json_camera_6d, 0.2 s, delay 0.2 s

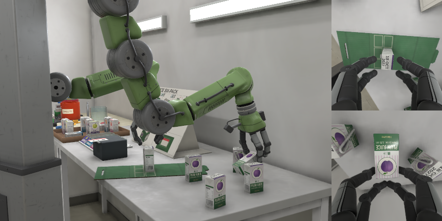R 304 145 1222, 29 93 21, -32 -11 94, 42, tips 18 -29 147, 18 29 147, -18 6 146, -18 -6 146. L -62 105 1337, 2 99 13, 99 -4 13, 44, tips 18 30 146, 18 -30 146, -18 -30 147, -18 30 146. Base. Camera 387, -2 -99 -13
{"right": {"position": [0.304, 0.145, 1.222], "rotation": [-0.902, 0.343, -0.263, -0.317, -0.112, 0.942], "gripper": 0.042, "thumb": [0.018, -0.029, 0.147], "index": [0.018, 0.029, 0.147], "middle": [-0.018, 0.006, 0.146], "ring": [-0.018, -0.006, 0.146]}, "left": {"position": [-0.062, 0.105, 1.337], "rotation": [-0.136, -0.122, 0.983, 0.990, -0.039, 0.132], "gripper": 0.044, "thumb": [0.018, 0.030, 0.146], "index": [0.018, -0.030, 0.146], "middle": [-0.018, -0.030, 0.147], "ring": [-0.018, 0.030, 0.146]}, "base": [0.000, 0.000, 0.000]}

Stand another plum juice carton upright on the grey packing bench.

{"right": {"position": [0.274, 0.138, 1.211], "rotation": [-0.844, 0.487, -0.226, -0.317, -0.110, 0.942], "gripper": 0.027, "thumb": [0.018, -0.023, 0.145], "index": [0.018, 0.020, 0.145], "middle": [-0.018, -0.001, 0.143], "ring": [-0.018, 0.002, 0.143]}, "left": {"position": [-0.063, 0.105, 1.337], "rotation": [-0.136, -0.122, 0.983, 0.990, -0.039, 0.132], "gripper": 0.044, "thumb": [0.018, 0.030, 0.146], "index": [0.018, -0.030, 0.146], "middle": [-0.018, -0.030, 0.147], "ring": [-0.018, 0.030, 0.146]}, "base": [0.000, 0.000, 0.000]}
